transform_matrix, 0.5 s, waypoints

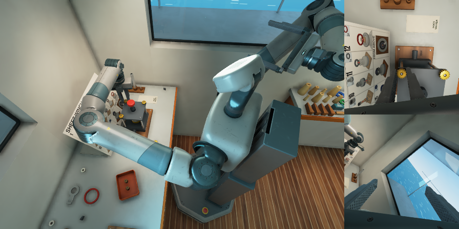R 56 -268 1406, 95 -30 -8, -17 -72 67, 128. L 634 -20 990, 0 0 -100, -85 -53 0, 24. Base. Camera 86 430 1783, 26 -50 -82, -89 -45 0
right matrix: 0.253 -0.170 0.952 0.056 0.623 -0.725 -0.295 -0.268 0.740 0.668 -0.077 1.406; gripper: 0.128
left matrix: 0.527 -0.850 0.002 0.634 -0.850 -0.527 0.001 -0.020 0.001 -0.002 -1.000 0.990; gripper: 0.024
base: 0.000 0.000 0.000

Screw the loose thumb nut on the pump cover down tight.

right matrix: 0.255 -0.169 0.952 0.056 0.612 -0.734 -0.294 -0.267 0.748 0.658 -0.084 1.406
left matrix: -0.139 -0.990 0.001 0.634 -0.990 0.139 0.001 -0.019 -0.001 -0.001 -1.000 0.990; gripper: 0.000
base: 0.000 0.000 -0.001
